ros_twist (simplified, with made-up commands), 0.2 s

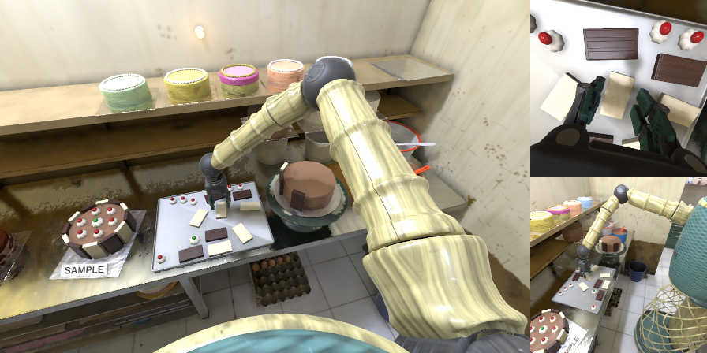R 805 -54 876, 9 -2 -100, -20 -98 0, 54. Base. Camera 128 -27 1641, 69 -24 -69, -32 -95 0

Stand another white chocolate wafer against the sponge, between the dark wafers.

twist: {linear: {x: 0.008, y: -0.001, z: -0.083}, angular: {x: 0.00, y: 0.00, z: 0.00}}
gripper: {position: 0.054}
cmd_vel: {linear: {x: 0.000, y: 0.000}, angular: {z: 0.00}}
